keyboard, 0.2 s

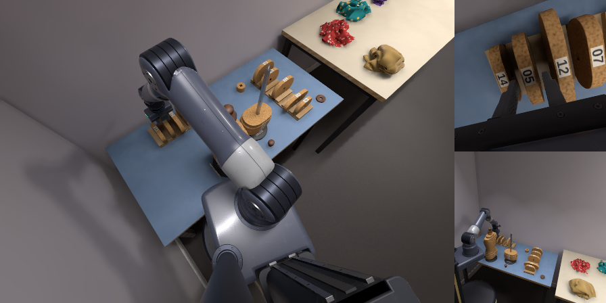R -312 761 526, -11 99 13, 77 0 63, 39. Base. Camera 876, 0 91 42, 100 0 0

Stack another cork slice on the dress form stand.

> a1 f14 w2
